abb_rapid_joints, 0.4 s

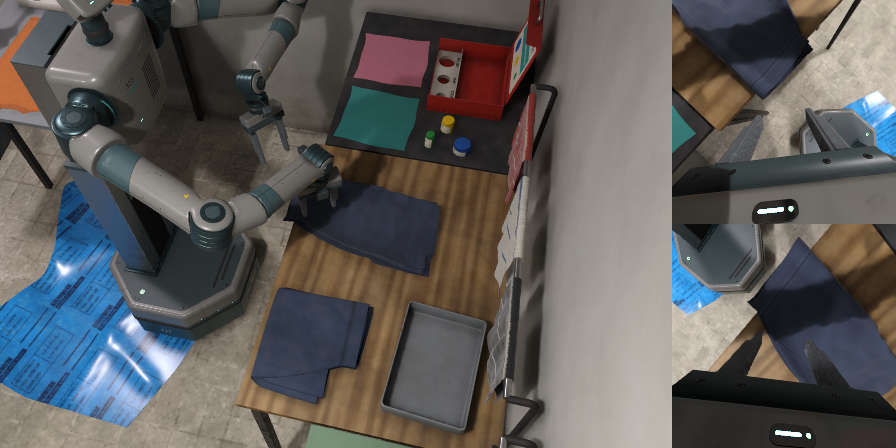R joints 83 26 -96 88 90 -77 -62, 636 -90 912, -6 11 -99, 83 55 1, 80. L joints 76 39 -102 137 50 -75 65, 445 91 896, 24 -22 -94, -63 -77 2, 79. Torso joints 764. Base. Camera 954 -1094 2436, -14 53 -84, 97 22 -2
T_ROB_R: MoveAbsJ [82.9,26.1,-95.7,88.2,89.5,-77.1,-61.9], vmax, fine, tool0;
T_ROB_R: g_MoveTo 79.8;
T_ROB_L: MoveAbsJ [76.3,38.5,-102.3,137.5,50.0,-74.7,65.3], vmax, fine, tool0;
T_ROB_L: g_MoveTo 79.3;
Set_torso [764.3];
Set_base [0.0,0.0,0.0];

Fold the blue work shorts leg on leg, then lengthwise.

T_ROB_R: MoveAbsJ [81.9,31.7,-95.9,101.7,81.9,-72.3,-45.4], vmax, fine, tool0;
T_ROB_R: g_MoveTo 75.8;
T_ROB_L: MoveAbsJ [77.3,38.3,-106.6,139.4,41.5,-74.5,57.0], vmax, fine, tool0;
T_ROB_L: g_MoveTo 75.3;
